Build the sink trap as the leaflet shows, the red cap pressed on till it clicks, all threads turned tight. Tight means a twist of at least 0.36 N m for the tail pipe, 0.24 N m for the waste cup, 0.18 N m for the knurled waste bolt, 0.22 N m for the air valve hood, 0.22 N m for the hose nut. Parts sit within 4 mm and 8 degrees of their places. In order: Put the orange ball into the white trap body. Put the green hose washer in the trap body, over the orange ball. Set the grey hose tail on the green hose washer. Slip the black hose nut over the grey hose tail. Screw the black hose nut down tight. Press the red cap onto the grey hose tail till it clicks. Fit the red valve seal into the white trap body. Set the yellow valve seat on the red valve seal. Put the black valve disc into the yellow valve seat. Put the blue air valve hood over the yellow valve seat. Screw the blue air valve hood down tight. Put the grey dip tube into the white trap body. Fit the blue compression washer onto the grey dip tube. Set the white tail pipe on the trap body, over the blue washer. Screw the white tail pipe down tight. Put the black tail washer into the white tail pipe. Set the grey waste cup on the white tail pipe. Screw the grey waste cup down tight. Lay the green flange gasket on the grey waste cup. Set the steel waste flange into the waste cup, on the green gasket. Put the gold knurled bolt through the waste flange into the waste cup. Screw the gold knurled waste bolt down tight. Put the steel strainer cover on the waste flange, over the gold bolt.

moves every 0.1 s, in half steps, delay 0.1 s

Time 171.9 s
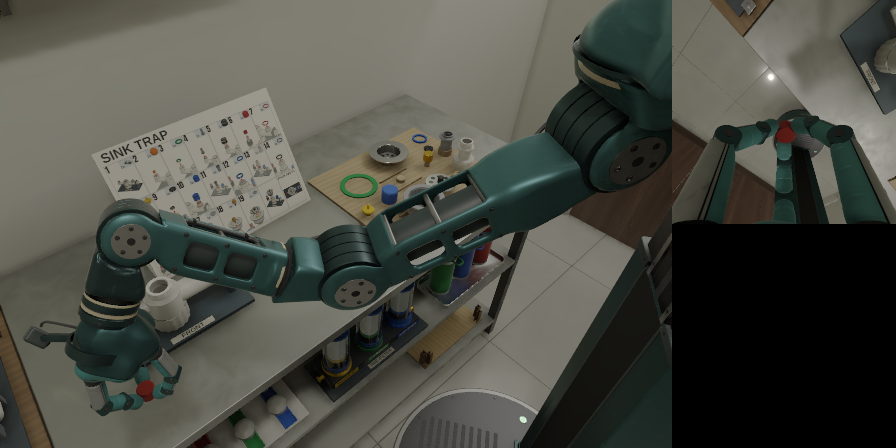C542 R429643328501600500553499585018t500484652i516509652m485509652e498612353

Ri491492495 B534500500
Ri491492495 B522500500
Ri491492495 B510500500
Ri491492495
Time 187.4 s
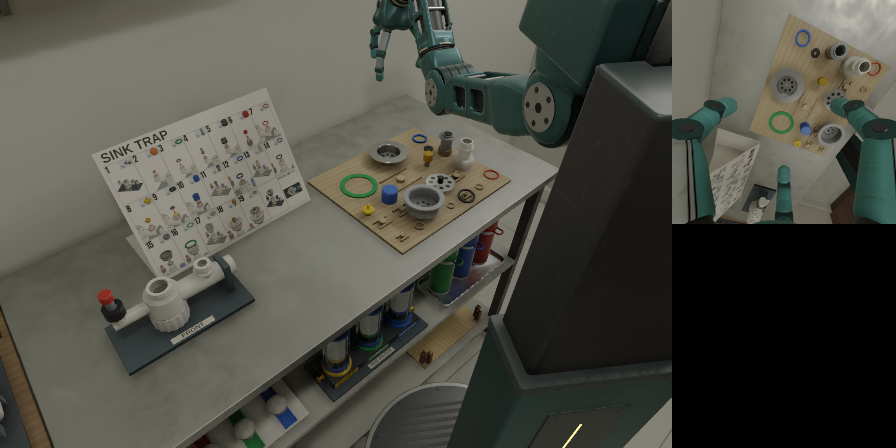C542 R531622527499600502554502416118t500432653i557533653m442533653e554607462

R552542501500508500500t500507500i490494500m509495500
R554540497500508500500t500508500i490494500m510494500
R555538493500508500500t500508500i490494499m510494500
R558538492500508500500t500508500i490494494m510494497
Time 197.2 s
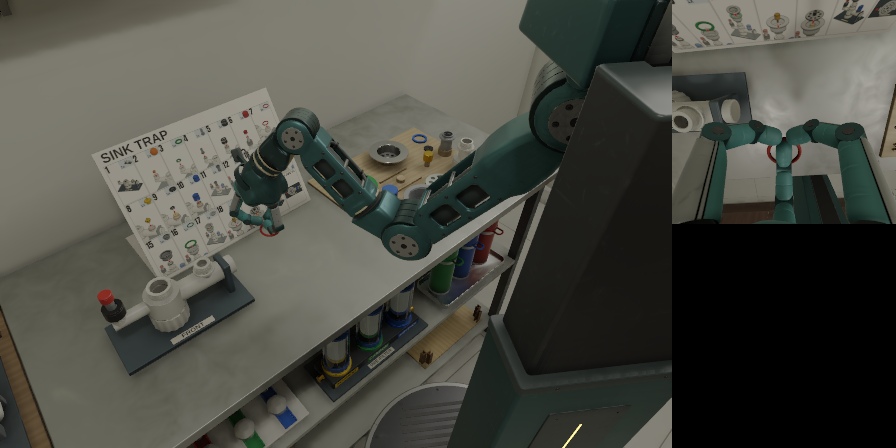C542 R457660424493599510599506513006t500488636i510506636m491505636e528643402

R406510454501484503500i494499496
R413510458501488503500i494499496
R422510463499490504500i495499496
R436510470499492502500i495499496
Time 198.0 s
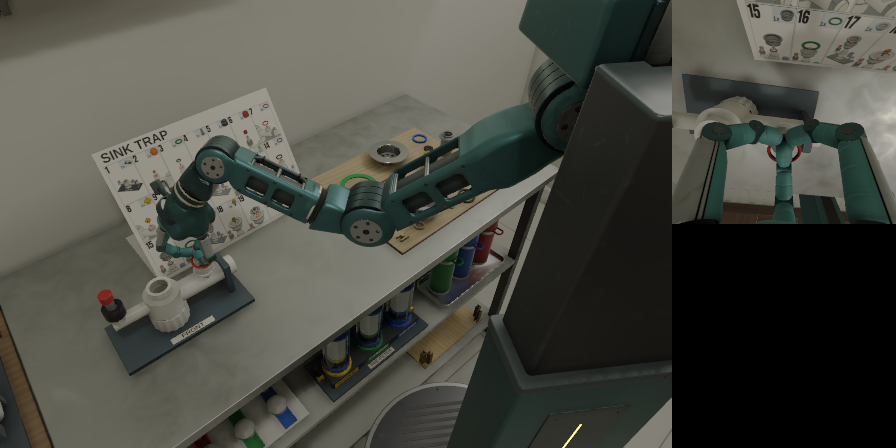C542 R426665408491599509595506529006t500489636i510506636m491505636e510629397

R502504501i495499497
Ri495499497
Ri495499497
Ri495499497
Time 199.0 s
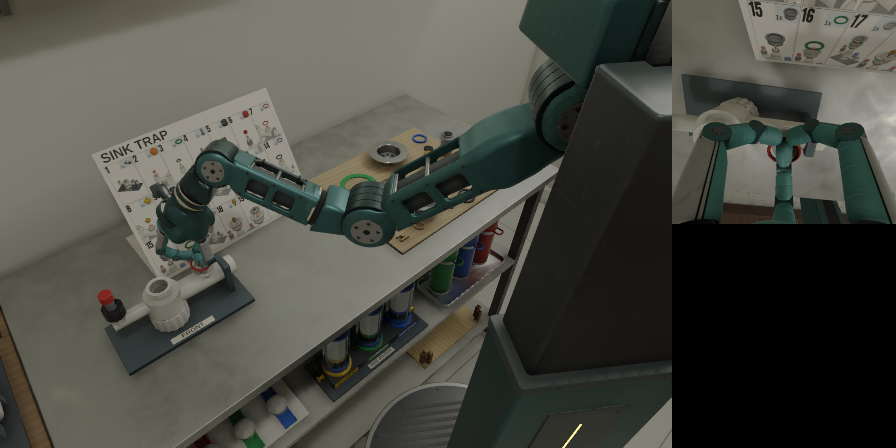C542 R426666408490599509595507529006t500489636i510506636m491505636e511629397

R502504501502500501500i495500497
R504506501i495500497
R501504503502500501500i495500497
Ri495500497
R497500503i495500497
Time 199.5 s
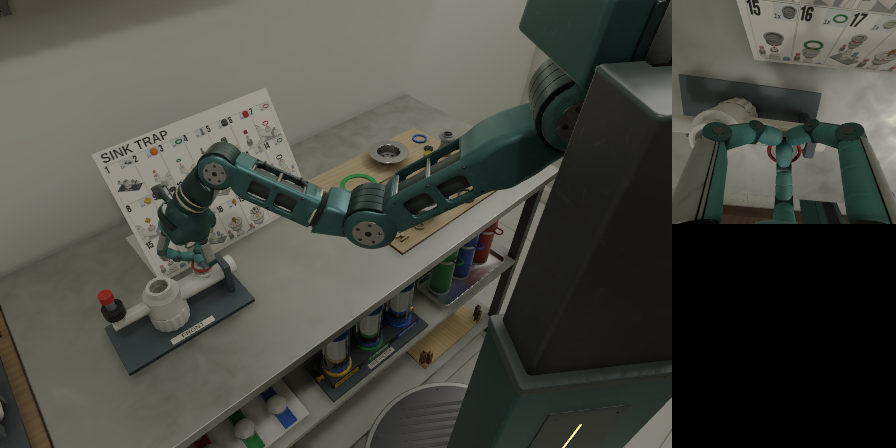C542 R426667409490599510595507529006t500489636i510506636m491505636e511630397

Ri495500497
Ri495500497
Ri495500497
Ri495500497
Ri495500497
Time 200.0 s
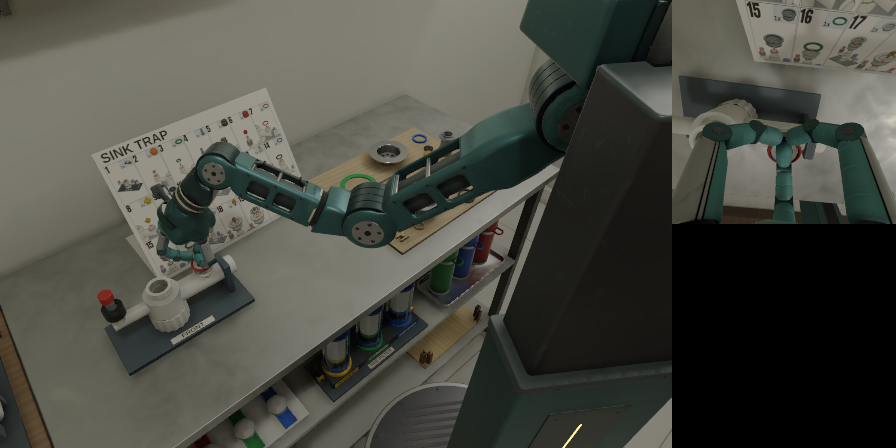C542 R426667409490599510595507529006t500489636i510506636m491505636e511629397

Ri496500498m504498497
Ri499500499m501499499
Rt500499500i501500500m499500500
Rt500498500i501501500m499501500
R500500500t500497500i502501500m498501500
Rt500497500i503502500m498501500
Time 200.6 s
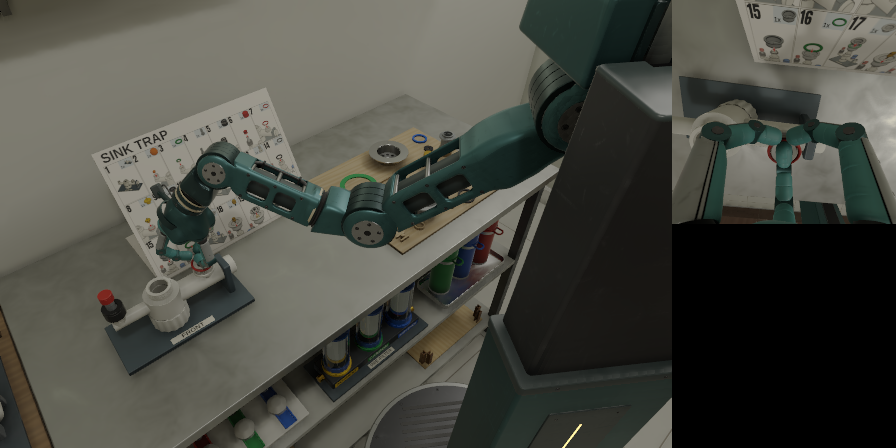C542 R426667409490599510595507529008t500488636i511506636m490506636e511629397

Rt500497500m497502500
Rm497502500
hold
hold
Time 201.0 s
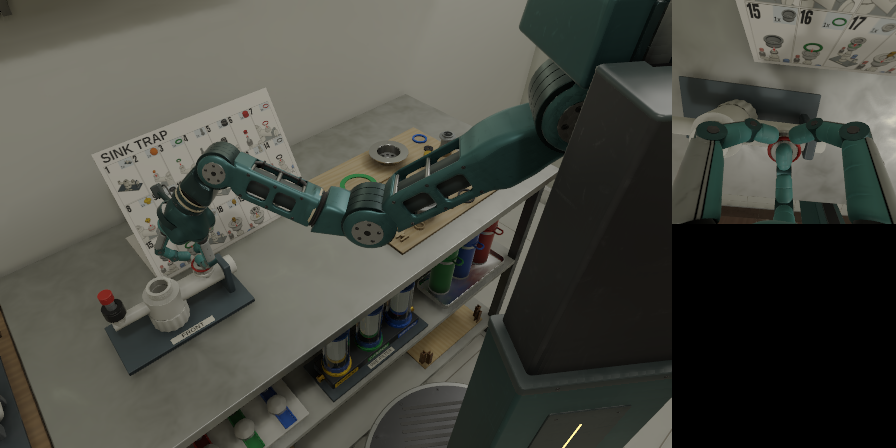C542 R426667409490599510595507529014t500484636i513508636m487507636e511629397

Ri500500501
Ri501500501m499500501
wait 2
R501498498499500497500t500494501i505503500m494503501
R504496495497500497500t500492500i507504500m491505500
R506496494495500496500m493504500
R508498494496500494500t500497500m497502500
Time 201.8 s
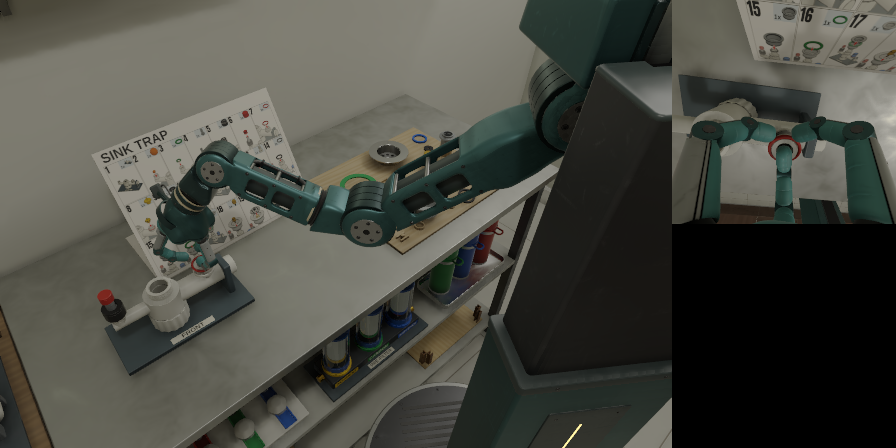C542 R426666408491599509595506529025t500479636i517510636m482510637e511629397

R508500494494500494500
R507500492494500494500
R508500494496500494500
R506500494496500494500
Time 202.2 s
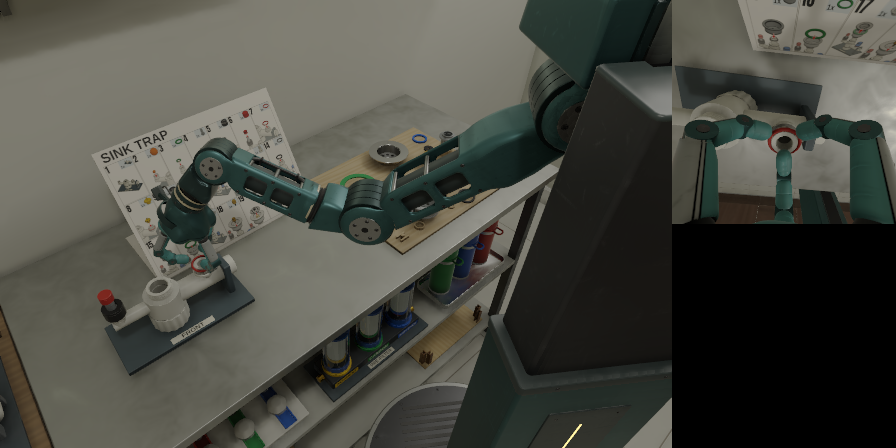C542 R428666407495600505596503529032t500476636i521512636m479512636e510628398

R506500494494500494500
R506498494494500494500
R506502496
R503506497498500499500
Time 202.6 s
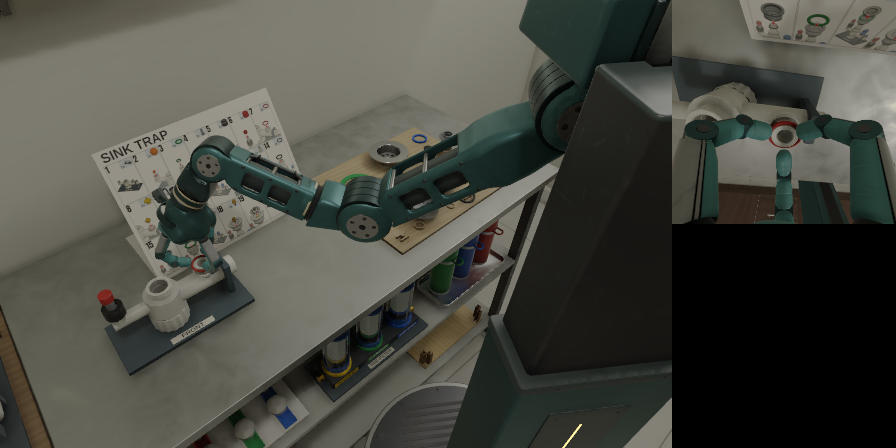C542 R430666405500600501596500529032t500476636i521512636m479512636e509627398

R503508499
R502512501
R502514501
R502518501
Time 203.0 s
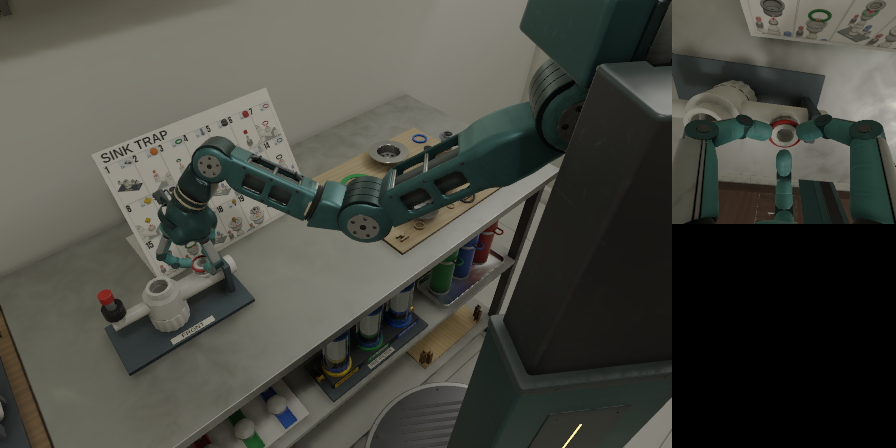C542 R430667405499600500596500529032t500476636i521512636m479512636e509627398

R503518499
R503522499t500500501
R503524499i500500502m501500501
R500524500
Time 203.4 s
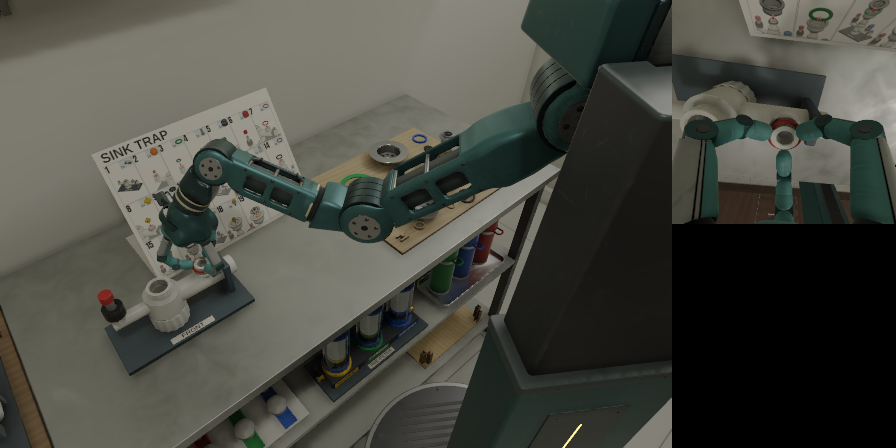C542 R430668405499600500596501529032t500476636i521512636m479512636e510628398

R502524501
R502526501t500500501
R502526501
hold
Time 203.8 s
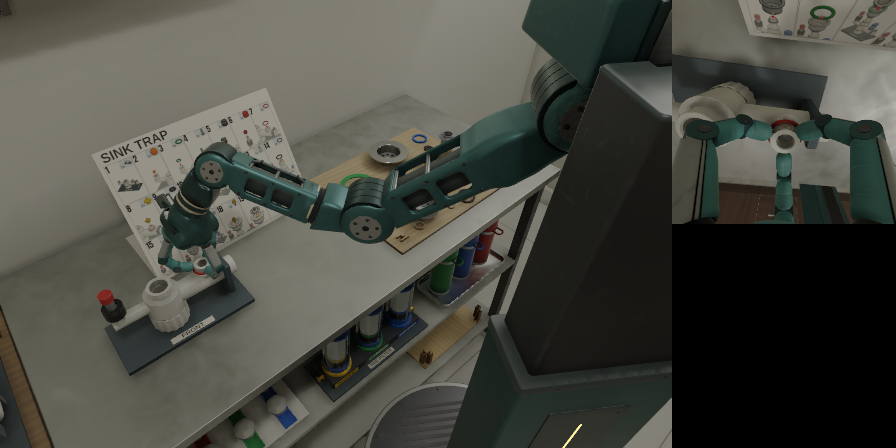C542 R430670405499600500596501529032t500476636i521512636m479512636e510628398

Rt500500502m501499502
Ri500500503
hold
R502520501
R500508500
R500502500m501499502
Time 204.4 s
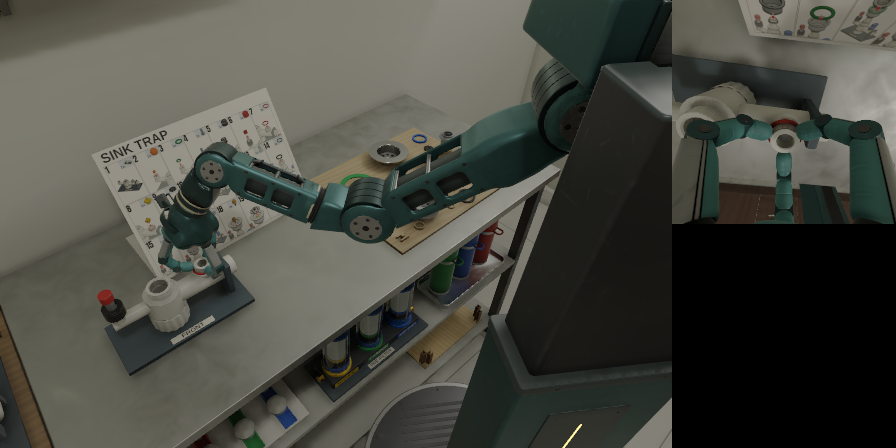C542 R430669405499600500596501529031t500476637i520512636m479512636e510628398

hold
hold
R500504500
Rt500500499i501501500
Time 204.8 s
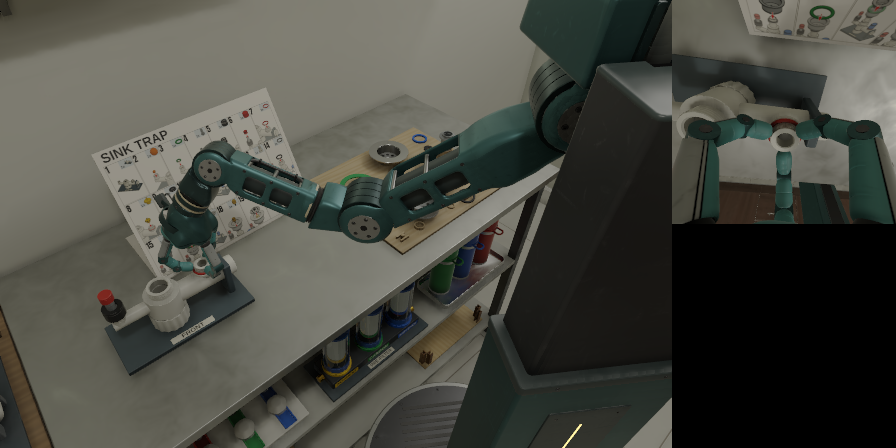C542 R430669405500600500596500529031t500476638i520512638m480512638e510628398

R500496500
R500478500m500500499
R498464499
R500458500i499500499
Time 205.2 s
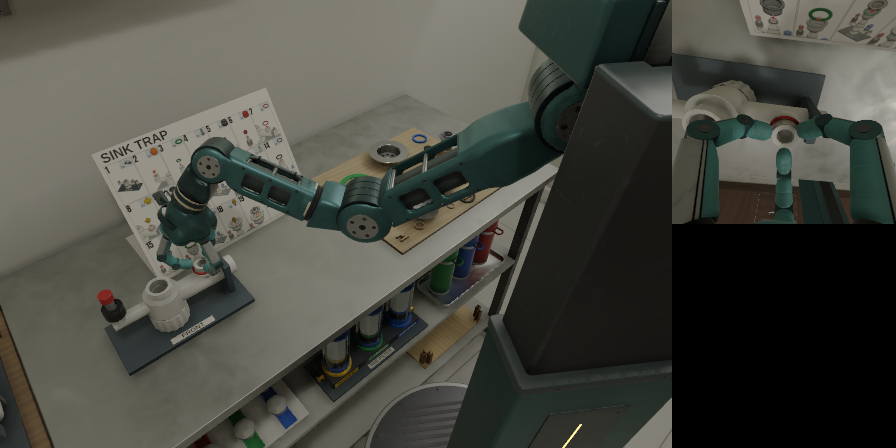C542 R430666405500600500596500529031t500476637i521512638m480512637e509627398

R502470501
R500486500
R500496500
hold
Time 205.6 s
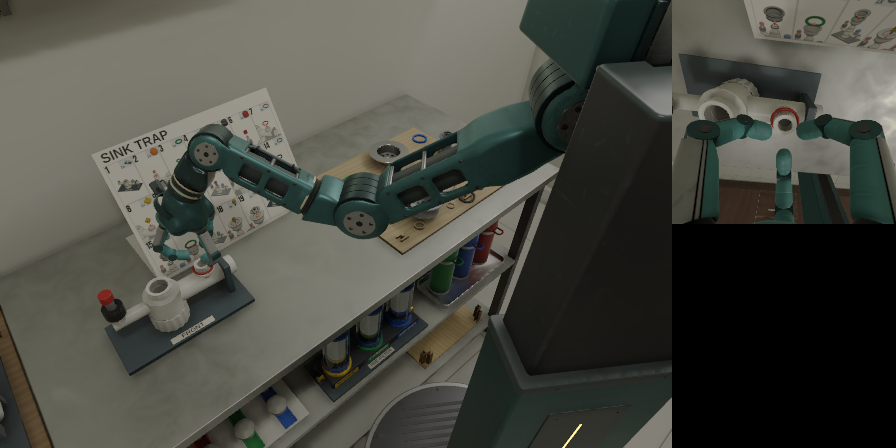C542 R430661405500600500596500529031t500476637i521512637m480512637e508625398

hold
Rt500497502i502501502m498501502
Rt500485511i513507511m487508511
Rt500464517i532518517m468519517
Rt500450513i544526513m455526513
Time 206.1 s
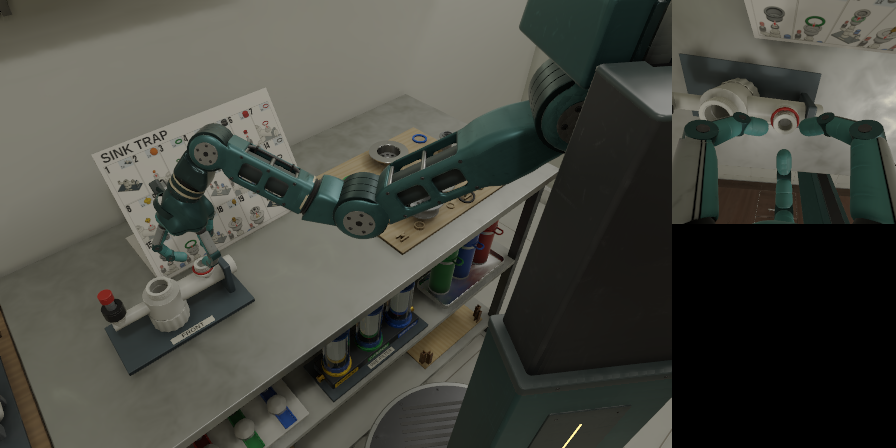C542 R430661405500600500596500529049t500467645i528516644m472516644e508625398

Rt500461505i539522504m461523504
Rt500475498
Rt500489498
hold
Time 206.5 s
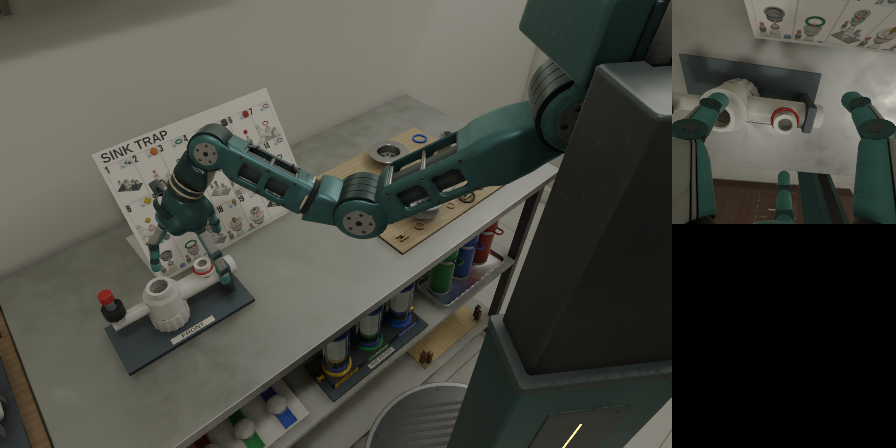C542 R430661405500600500596500529148t500419653i572541653m428541653e508625398

hold
hold
R506496506t500510500i495497500m505497500
R515492513500502500500t500513500i491495500m509495500
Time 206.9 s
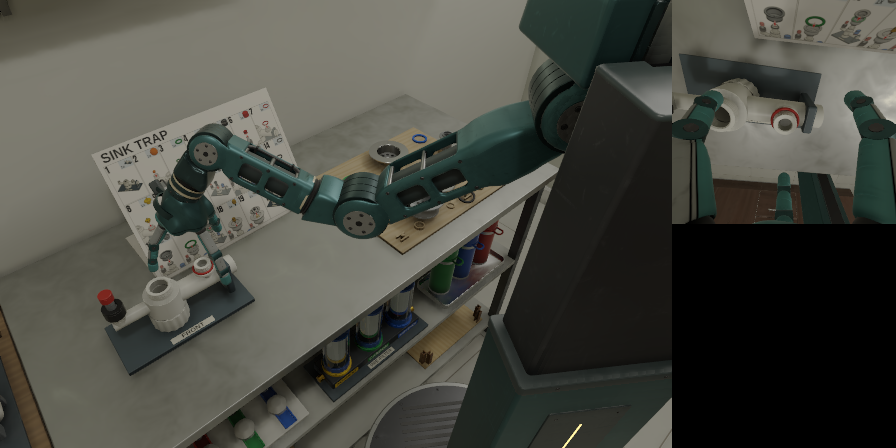C542 R430661405500600500596500529148t500416653i573542653m427542653e508625398

R525494521500506500500t500511500i490495500m510494500
R532498525500506500500t500507499i491495499m509495499
R538500530500508500500t500505500i491495500m509495500
R543500536501510498500t500504500i491495500m510494500
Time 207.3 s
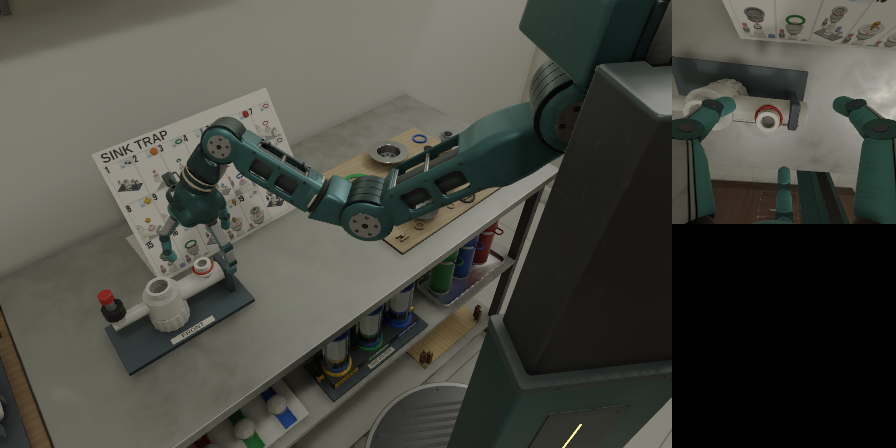C542 R435660410500600500597500526122t500431652i560535653m440535653e511628400

R548500539501510498500t500505500i490494500m510494500
R551502543500510500500t500507500i490494500m510494500
R553502543500512500500t500508500i490494500m510494500
R554504546499514497500t500508500i490494500m510494500
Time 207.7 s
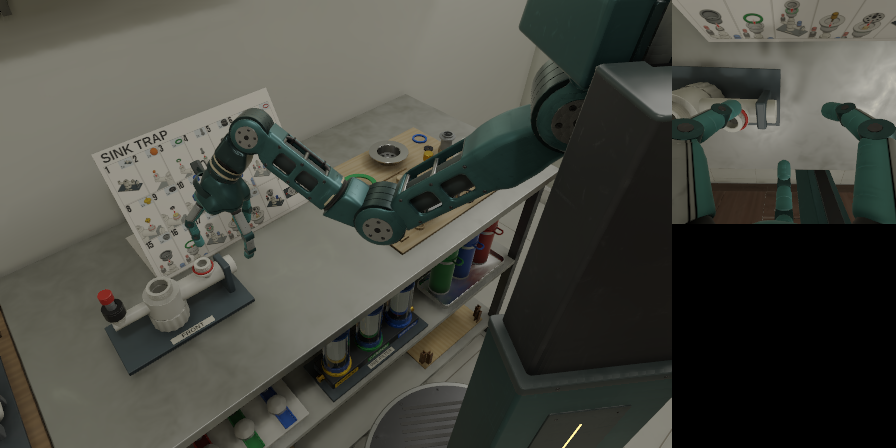C542 R446660418500600500598500518099t500438653i548528653m452528653e517634403

R553506543499514497500t500508500i490494500m510494500
R553510543500512500500t500508500i490494500m510494500
R554510541500514500500t500508500i489494500m510494500
R554512541501514498500t500510500i489494500m511494500
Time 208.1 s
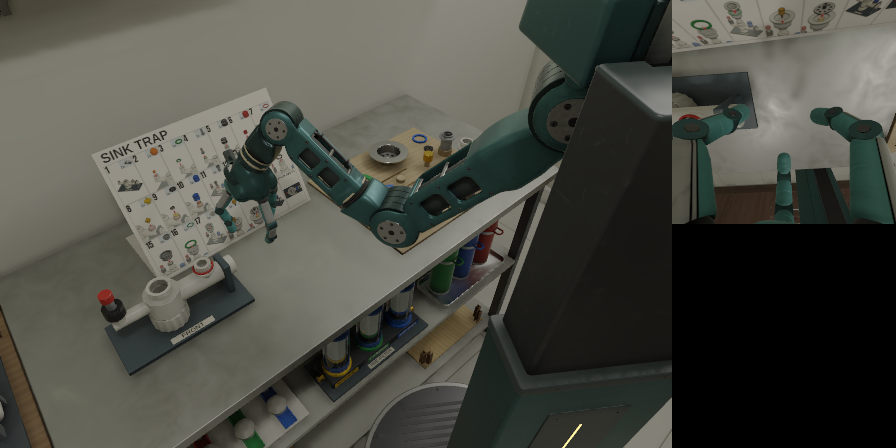C542 R457661428500600500600500508074t500448653i536521653m464521653e525639407

R556514542501514498500t500512500i489494500m511494500
R556516540500514500500t500512500i495497500m505497500
R554516539500516500500t500512500i495497500m505497500
R554516539501516498500t500513500
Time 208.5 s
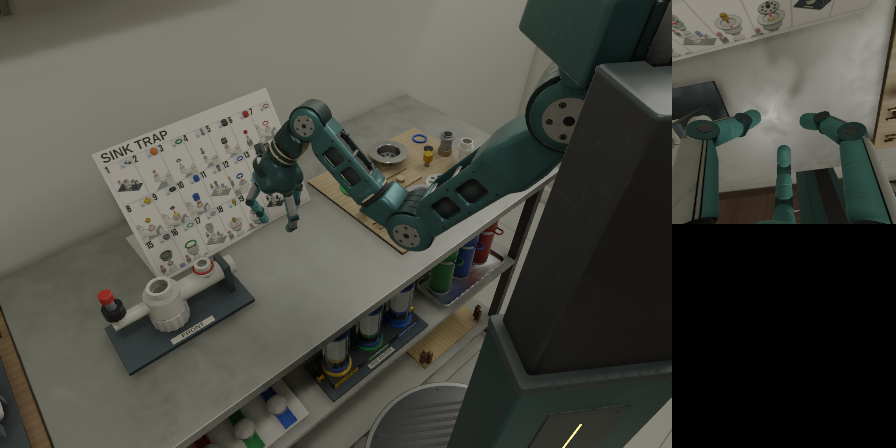C542 R469664436500600500600500497049t500462653i526515653m474515653e533644409

R554516539501516498500t500504499i493496498m507496498
R554518539500516500500t500512495i482490492m518490492
R554516539500516500500t500502499i498499499m502499499
R557516538500516500500t500509498i493496497m506496497
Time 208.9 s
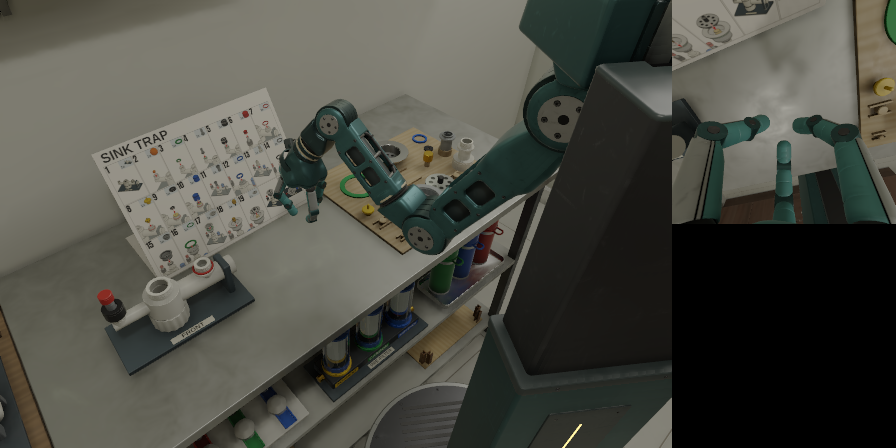C542 R481668445500600499599500485022t500475650i514508649m486508649e541648410

R556516540501518498500t500498503i509505504m490506504
R554516539501518498500i508504503
R555516538500518500500t500496502
R557516538500518500500
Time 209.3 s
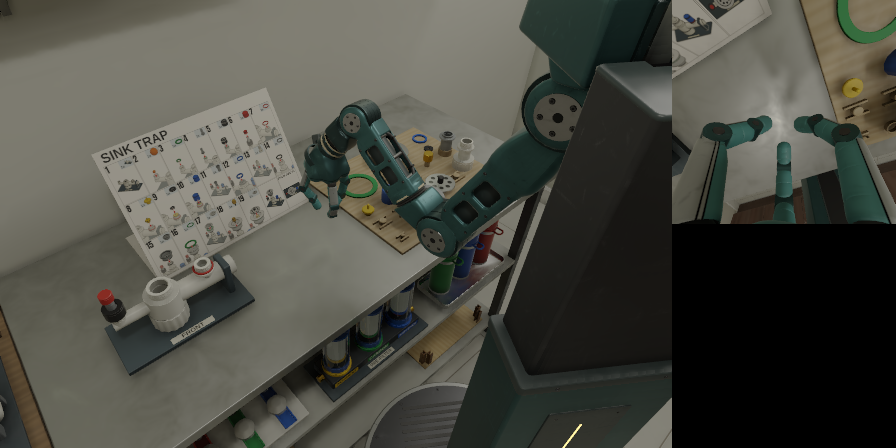C542 R493671453500600499596500472033t500474652i521512652m479512652e548650410

R555516538501518498500
R550514538503518499500
R547514535502516501500
R545512530500516500500
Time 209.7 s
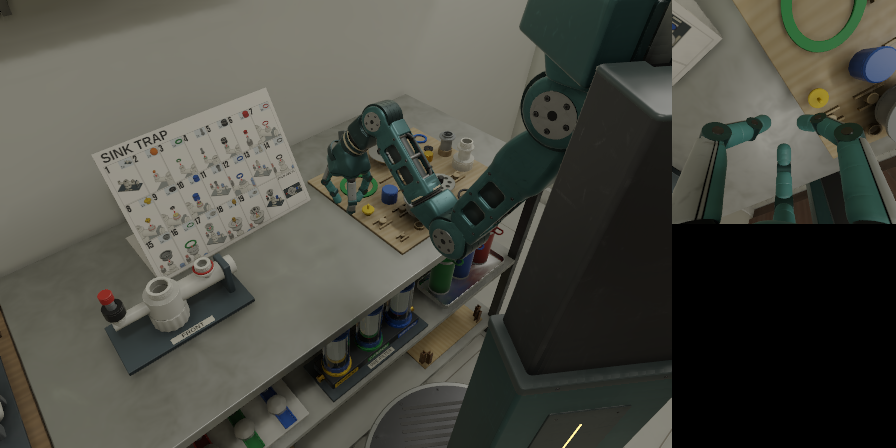C542 R504675461500600500591500459037t500474653i523513652m477513652e554652410

R538510525500514500500
R532510524501512498500
R527508520501508498500
R521506513500506500500
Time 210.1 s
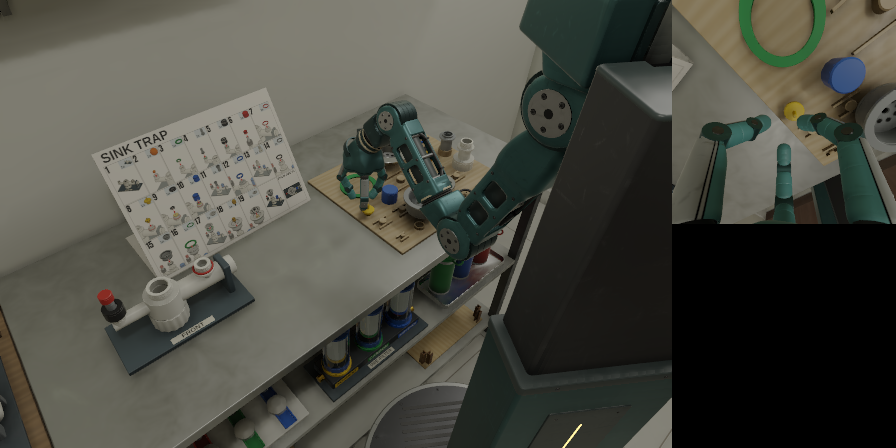C542 R512677467500600500587500451037t500474653i523513652m477513652e558653410

R512508508500504500500
R507510504
hold
hold
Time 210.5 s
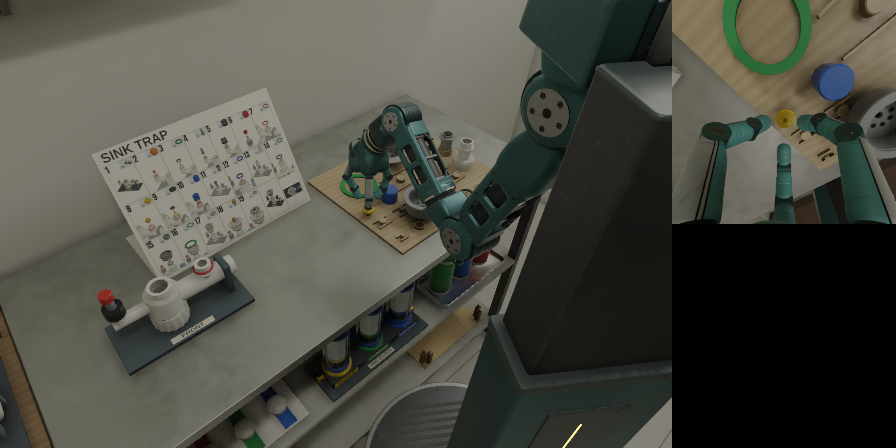C542 R515679468500600500586500449037t500474653i523513652m477513652e559653410

hold
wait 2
R500510500
R503520499502502501500
R503524499
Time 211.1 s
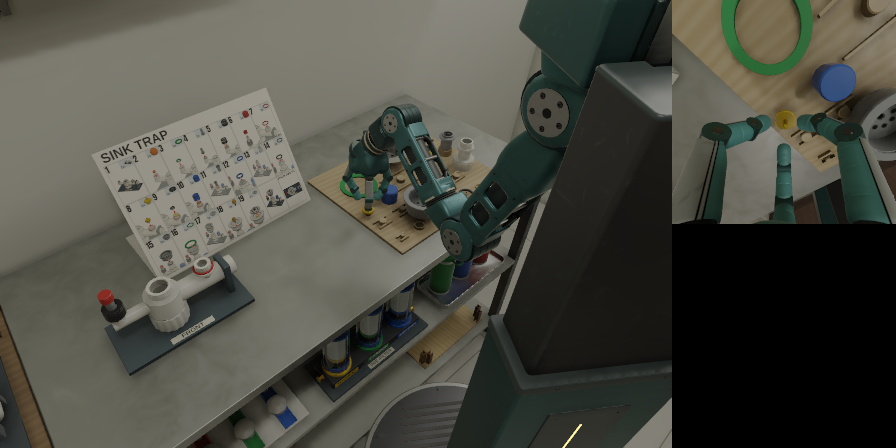C542 R515680469500600500586500449037t500473653i523513652m477513652e559653410

R501524498
R500522500
R500520500
R500516500
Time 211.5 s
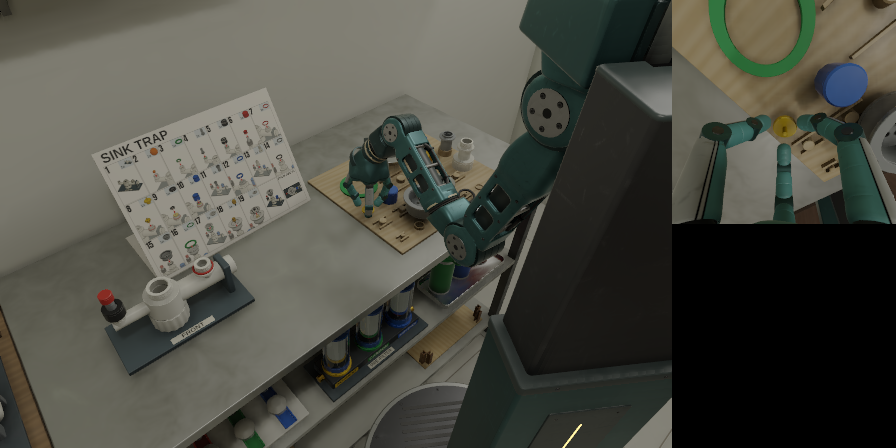C542 R515685468500600500585500448037t500473653i523513652m477513652e561654408

R500510500
R500506500
hold
hold
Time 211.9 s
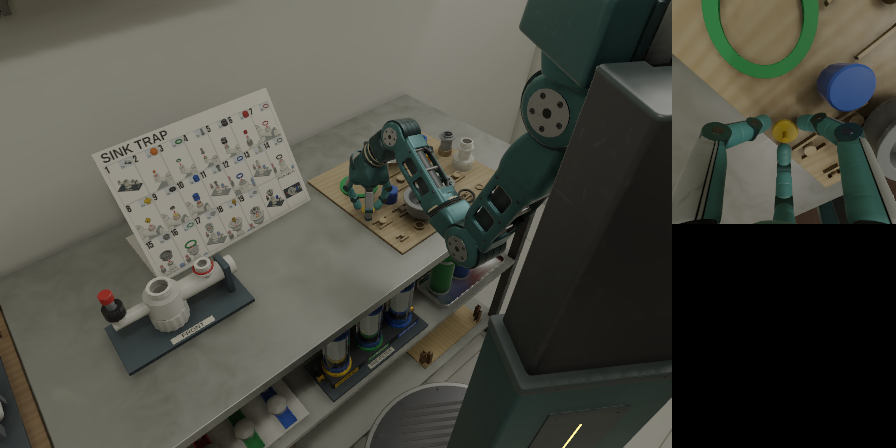C542 R515687468500600501585500448037t500473653i523513652m477513652e561654407

hold
Rt500505500i496498500m504498500
hold
Rt500505500i496497500m504497500
Rt500505500i496497500m504497500
Rt500501499i498499499m501499499
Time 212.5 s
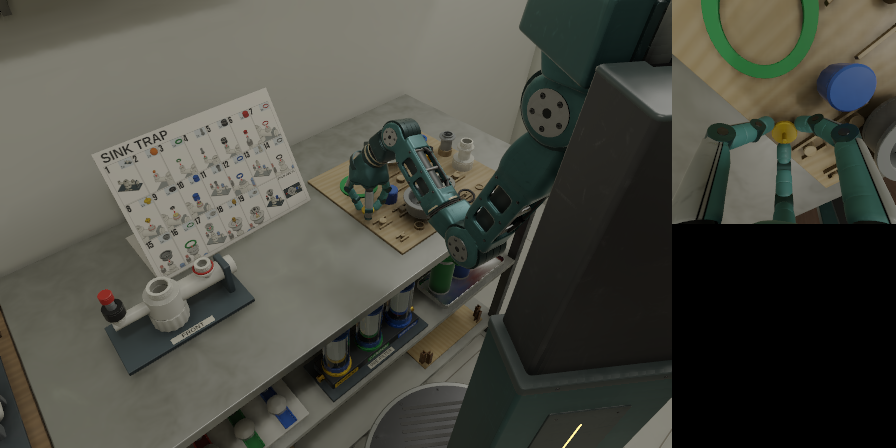C542 R515687468500600501585500448029t500478653i520511653m480512653e561655407

Rt500504498i494497497m506497497
Rt500507496i490494495m510494495
Rt500508497
hold
hold
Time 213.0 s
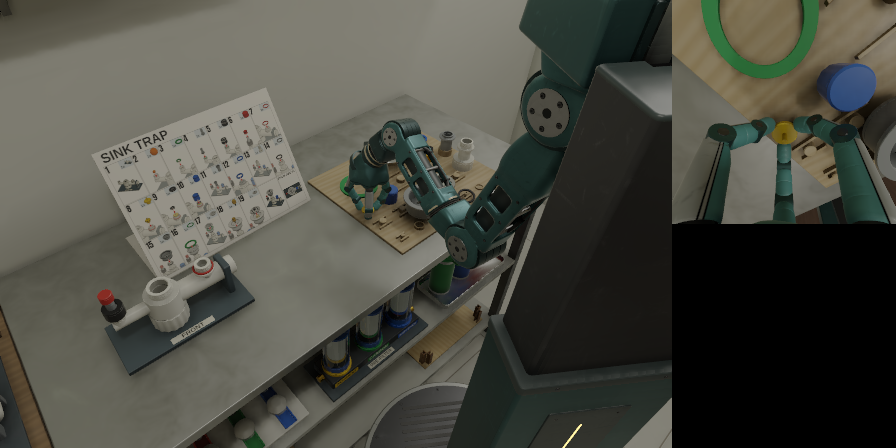C542 R515687468500600501585500448026t500479652i519511652m481511652e561655407

R498490499
R497480497500498500500
R487474489500494500500
R473472480500490500500
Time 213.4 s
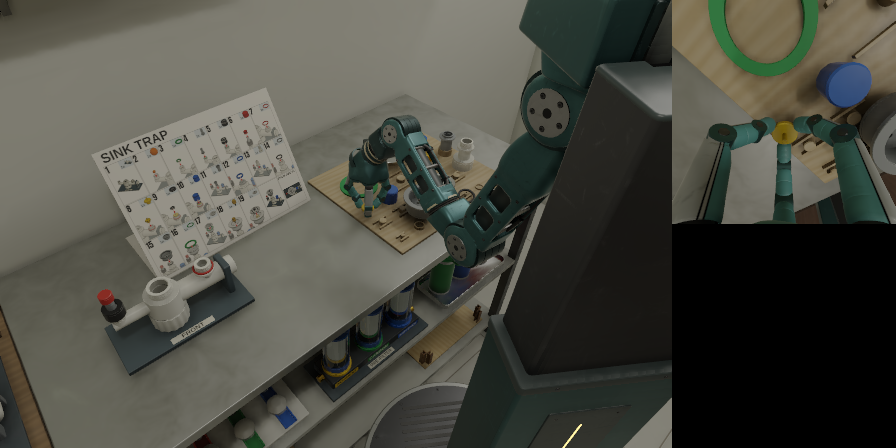C542 R514684468500600501586500449026t500480652i519511652m481511652e561654407

R459466471498486499500
R447456463498482499500
R437450456500478500500
R428444450500476500500
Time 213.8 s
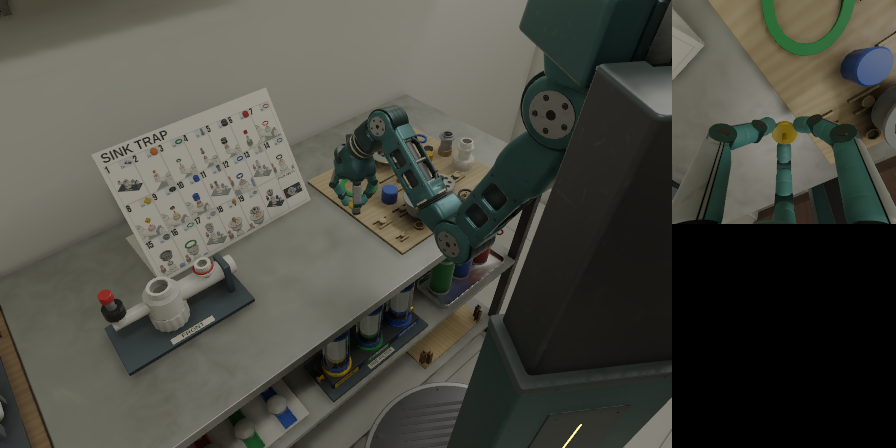C542 R505676461500600500591500459026t500480652i519511652m481511652e557653409

R424444445500474500500
R422444442497474501500
R421446440497474501500
R421450440500474500500
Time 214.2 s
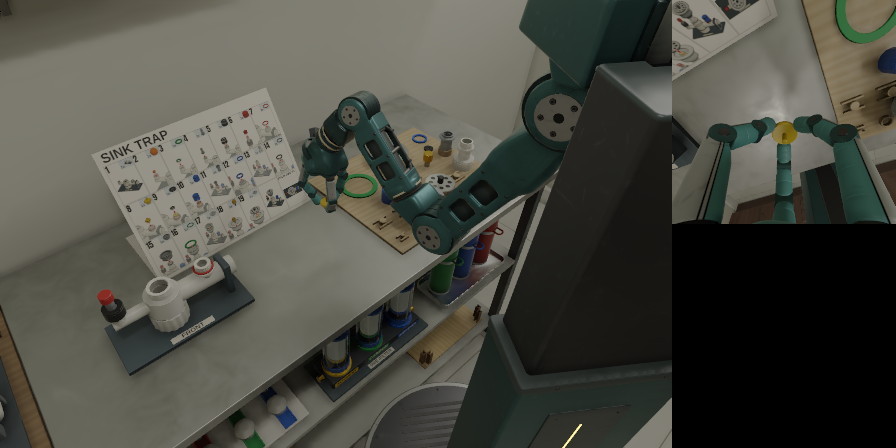C542 R488664449500600500597500477026t500480652i519511652m481511652e546649411

R419456439500474500500
R418460436497474501500
R415468433497474501500
R415478433499474502500
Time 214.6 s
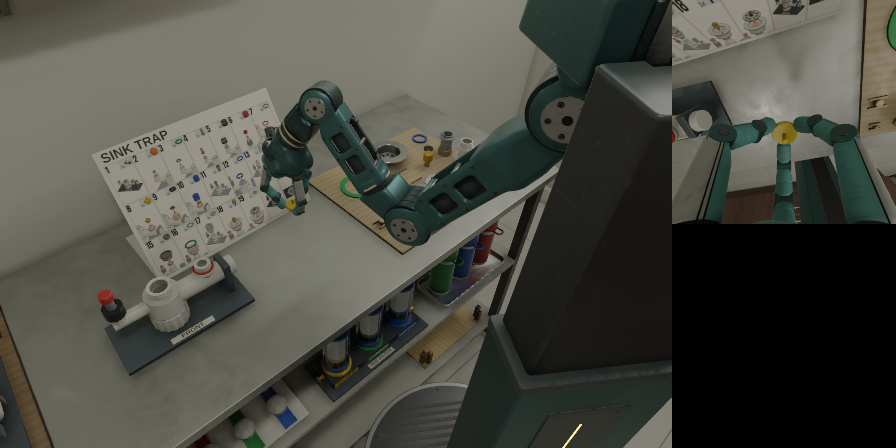C542 R471655436500600500600500497026t500480652i519511652m481511652e532643411

R415488431500476500500
R414498431500478500500
R411506432499480502500
R414512435499480502500
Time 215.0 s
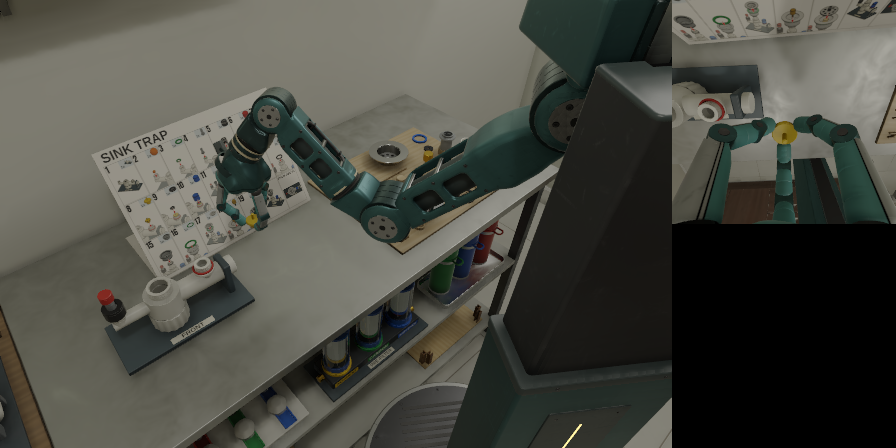C542 R452653421501600500599499514026t500480652i519511652m481511652e520636406

R419514441499482502500
R427516448499486502500
R438514458499490502500
R453512469499492502500
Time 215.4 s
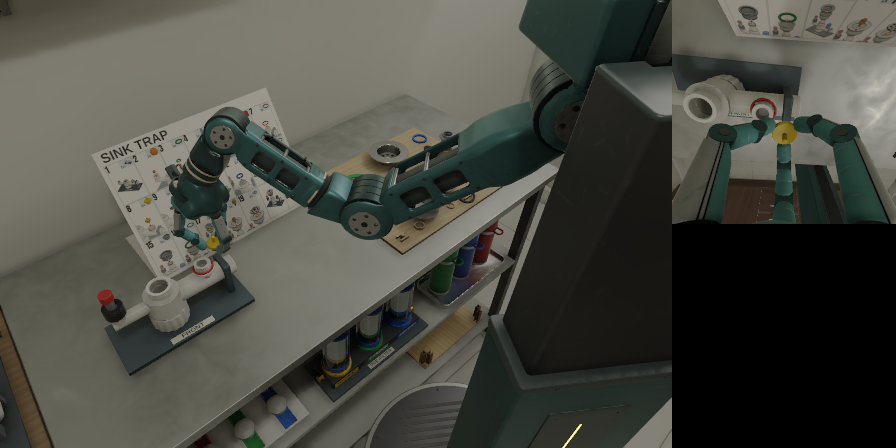C542 R435656408501600500596499526026t500480652i519511652m481511652e511628401

R472514482
R487518494
hold
R502504501499500502500
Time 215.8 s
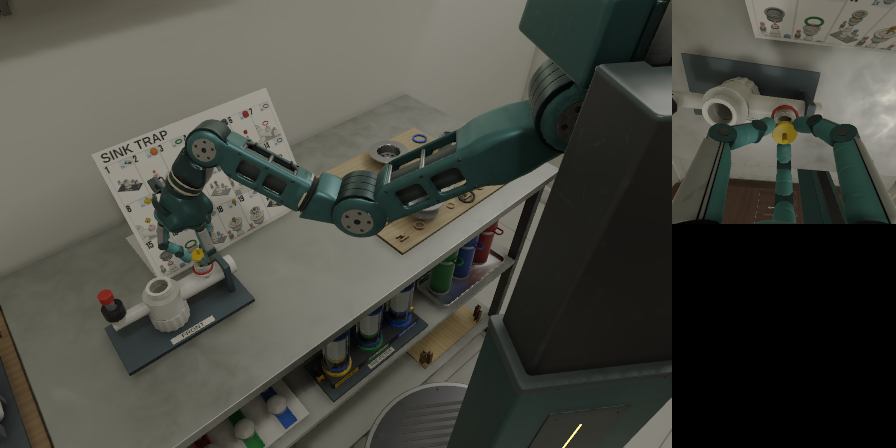C542 R430660405501600500596499529026t500480652i519511652m481511652e507624399

hold
hold
hold
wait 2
R499502502
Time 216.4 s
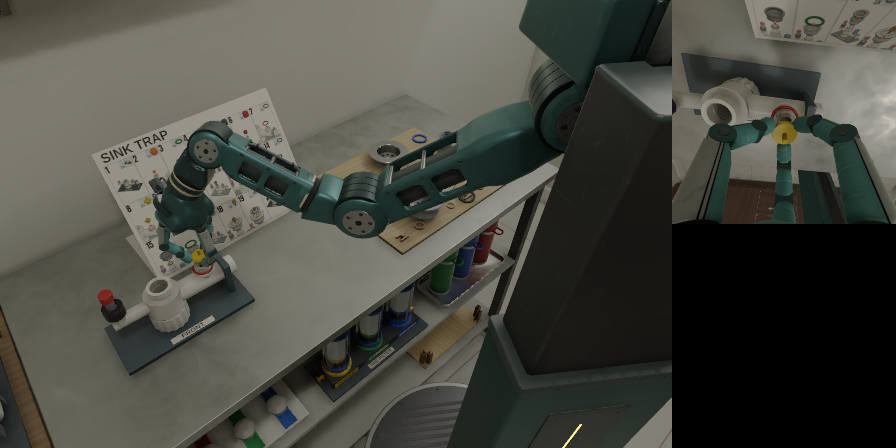C542 R430660405500600499596500529026t500480652i519511652m481511652e508625399

R499506504502500501500
R497508503
R500508500
R500506500
